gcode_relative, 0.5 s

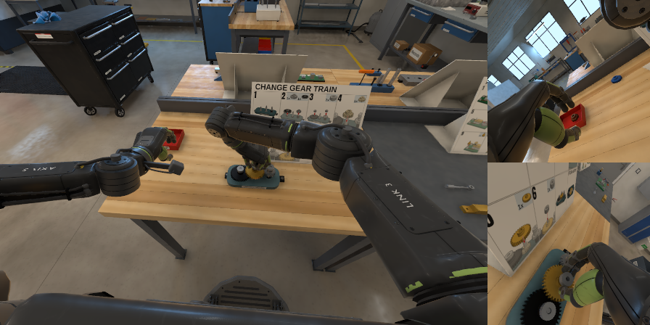R 503 -4 78, 1 1 -100, 4 -100 -1, 22, tips 14 29 125, 24 65 125, 6 65 126, -10 42 56, -22 42 51. L 475 265 172, 50 4 -86, -86 -7 -50, 34, tips 15 -22 124, 23 -72 126, 6 -72 126, -10 -41 66, -21 -39 59. Base. Head 4 50. Camera 100 9 574, 64 4 -77, 7 -100 0

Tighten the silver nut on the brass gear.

T1 G91 G1 X-1.3 Y-0.6 Z-0.3 A-0.1 B-0.1 C55.6 S33.7
T1 M100 (thumb) 0.1 -5.2 0.2
T1 M100 (index) 0.0 4.7 0.3
T1 M100 (middle) -0.1 6.4 -0.8
T1 M100 (ring) 0.5 -1.5 6.3
T1 M100 (little) -0.4 -2.3 4.8
T2 G91 G1 X-0.2 Y-0.3 Z0.2 A0.0 B0.0 C0.0 S34.3
